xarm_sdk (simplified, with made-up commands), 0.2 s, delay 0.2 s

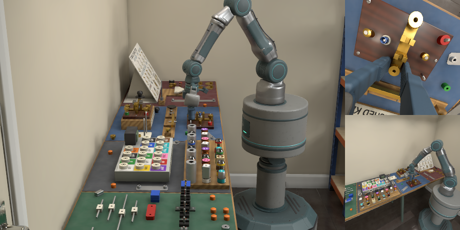R 475 149 799, 1 0 -100, 6 100 0, 29. Base. Camera 839 2543 1626, -11 -94 -32, -99 11 -1
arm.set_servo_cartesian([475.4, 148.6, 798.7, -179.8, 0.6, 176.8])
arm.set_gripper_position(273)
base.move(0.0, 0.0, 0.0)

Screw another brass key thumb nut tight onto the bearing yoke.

arm.set_servo_cartesian([494.5, 141.8, 799.0, -180.0, 0.5, 176.6])
arm.set_gripper_position(241)
base.move(-0.4, 0.7, 0.2)
